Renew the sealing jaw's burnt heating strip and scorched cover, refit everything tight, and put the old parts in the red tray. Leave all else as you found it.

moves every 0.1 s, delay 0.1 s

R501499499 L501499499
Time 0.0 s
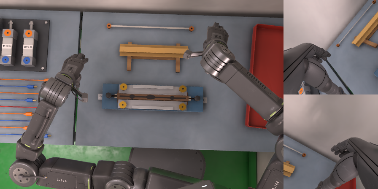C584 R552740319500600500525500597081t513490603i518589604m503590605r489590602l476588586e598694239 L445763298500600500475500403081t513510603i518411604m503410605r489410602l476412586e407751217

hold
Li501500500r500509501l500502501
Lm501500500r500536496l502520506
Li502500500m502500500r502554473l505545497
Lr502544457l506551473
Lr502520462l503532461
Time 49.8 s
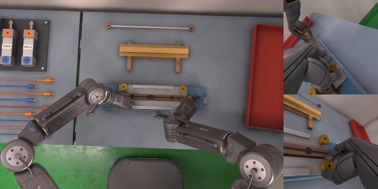C584 R537791270500600499551501586019t513524604i519556605m504556605r492534552l483533547e581703225 L480791272498600500401498510015t521472603i518444605m503444604r492466551l483466546e406729228

R501499499502444501500t501522492i499488497m502488496r500500498l500501498 L499499501501442498500t489479491i503515495m498513495r500500498
R501499500502454500500t500519493i499489497m502489496r500500498e546535479 L497499501501453498500t487483494i503511497m499509497r500500498l500500498e533437490
R500499500501461500500t500517494i499490497m501490496r500501498e532526482 L497499500500461498500t487486495i501507498m499506498r500499498l500499498e524462494
R499499500501464500500t500513496i499492498m500492497l500501499 L497499500500465499500t490490496i500503499m499505498e505493498
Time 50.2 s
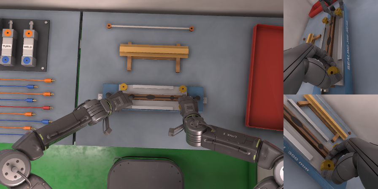C584 R538791270500600500485501599020t513524604i520556605m505557605r492534549l482534544e605717219 L481791271498600499417498445018t517476604i520447605m506443605r492466549l482467544e410708222

R499499500500463500500t499512496 L497500501501462499500t494494498i500501500m499505499e489518504
R499499499499456500500t500516495i499491497m500491496r500501499l500501499 L497500502502455500500t497492498i499503500m499508498r499499499l500499500e484535511
R499499500500449500500t501521493i498489497m500489496e511517494 L497499502502447500500t500485496i499507498m499513496r499499500e491541517
R499499501501443501500t502523492i498487496m500487495e512539500 L497499502502441500500t502475491i498513496m499518493
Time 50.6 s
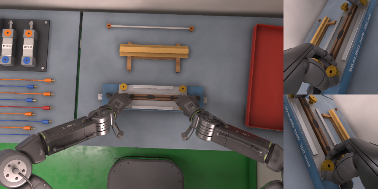C584 R538791270501600499445501583021t512523604i520556605m505557605r492535548l482535543e611721215 L481791271499600498446498416021t511476604i521445605m506441606r492465547l482465543e409710223

R499499501501439501500t503528488i498485495m499485493r499501499e508552507 L497499501502437500500m499517493
R500499500500435501500m499485494 L497500500502434500500t500479492i497510497m499515494r500499499e552486523
R499499499500429501500t503528489i498486496m499486495 L497500500501429500500t500481493i497508497m499514495e576465517
R498499499499426502500t502525490i497487496m500487495e469522533 L497500499501427501500t500483494i498507498m499512495e590454508
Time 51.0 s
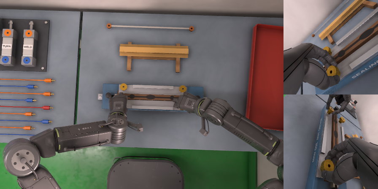C584 R538791270502600500405502532020t513524604i521555605m505556605r491536547l482535543e613733216 L481791272500600498511498401019t513475604i521447605m506442606r491464547l482465543e416715230

R498499499499431502500t502524491 L496499499501431502500t499485495e582466504
R497499499499438502500t501521492i497488496m500488495e459499534 L496499499501437502500e568481502
R497499498500448501500t501514496i499492498m500492497e458480529 L497499498501448501500t499489497i499505499m500508498e550494502
R497499498500465500500t500503499i500498499m500498499 L497499497501465501500t500497499i500501500m500501500
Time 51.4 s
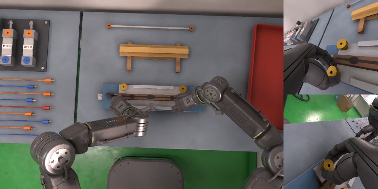C584 R538791270500600500410500457020t513524604i520556605m505557605r491536547l482535543e603739226 L481791272501600499577499437019t514477604i521447605m505443605r491464547l482465543e441703233

Rt500500499i501501500m500501500 L498499497t500499500i500498500m500498500
Rt499500500i500502500m500502500 Lt499500500i500498500m500498500
Rt499500500i500503500m500503500 Lt499500500i499498500m500497500
Lm500498500
